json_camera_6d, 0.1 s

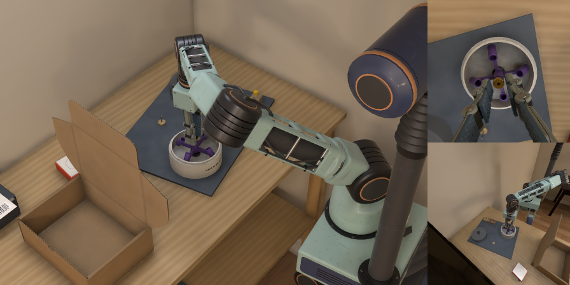R -51 -23 1872, 2 70 71, -45 64 -62, 24. Base. Camera 1418, -1 -71 -71
{"arm": {"position": [-0.051, -0.023, 1.872], "rotation": [0.895, 0.308, -0.323, -0.446, 0.644, -0.622], "gripper": 0.024}, "base": [0.000, 0.000, 0.000]}

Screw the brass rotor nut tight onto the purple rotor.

{"arm": {"position": [-0.050, -0.024, 1.872], "rotation": [1.000, 0.000, -0.027, -0.018, 0.717, -0.696], "gripper": 0.023}, "base": [0.000, 0.000, 0.000]}
